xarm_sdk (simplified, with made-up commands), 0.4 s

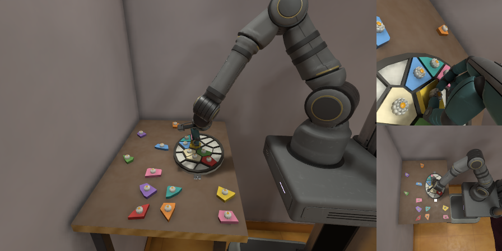R 424 -114 881, 0 0 -100, 25 -97 0, 6, tips 15 25 90, 16 50 92, 5 36 58. Base. Camera 383 513 1289, 9 -88 -47, -99 -10 -1
arm.set_servo_cartesian([423.9, -113.7, 881.3, 179.9, -0.1, 14.2])
arm.set_gripper_position(61)
arm.move_thumb(14.9, 24.8, 90.4)
arm.move_index(15.6, 50.2, 92.3)
arm.move_middle(5.1, 36.2, 57.7)
base.move(0.0, 0.0, 0.0)

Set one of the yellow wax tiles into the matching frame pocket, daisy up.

arm.set_servo_cartesian([424.3, -114.0, 874.6, 180.1, 0.4, 13.5])
arm.set_gripper_position(34)
arm.move_thumb(15.1, 26.0, 89.7)
arm.move_index(16.0, 47.1, 91.0)
arm.move_middle(5.1, 36.2, 57.6)
base.move(0.1, -0.2, 0.0)
